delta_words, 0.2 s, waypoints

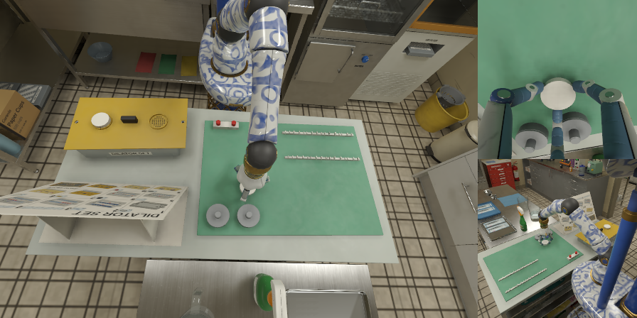R 89 699 220, 0 100 0, 65 0 -76, 52, tips 0 -33 146, 30 18 147, -30 17 146. Base. Camera 732, 7 91 42, 100 -8 0

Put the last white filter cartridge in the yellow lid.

R left 29 up 68 away 19 cw 1 close 15t500507498i491495497m509495498 B500500500
